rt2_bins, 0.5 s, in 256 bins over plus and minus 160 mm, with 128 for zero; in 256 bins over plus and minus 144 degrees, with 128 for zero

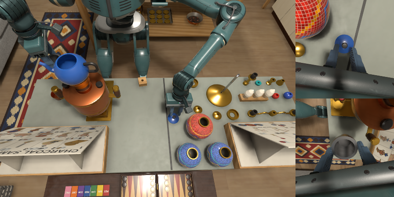R 375 -209 295, -1 0 -100, 96 26 -1, 59. L 516 288 64, 26 0 -96, -1 -100 0, 28. Base. Camera 777 129 770, -43 4 -90, 3 100 2

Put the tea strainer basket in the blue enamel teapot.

0 143 159 227 128 128 119 142 128 128 128 128 128 128 191 128 128 128
